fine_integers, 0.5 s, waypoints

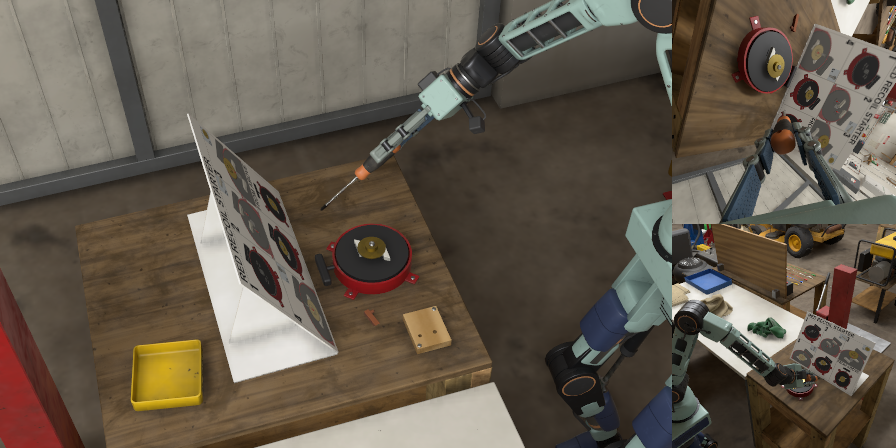R 507 -318 188, 75 1 -66, 50 64 59, 32. Base. Camera 886 922 1434, -14 -65 -75, -97 26 -4
50704,-31781,18817,9894,21129,4638,3185,0,0,0

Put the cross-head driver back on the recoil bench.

50754,-36788,11022,4414,18579,3322,2270,14,0,-1
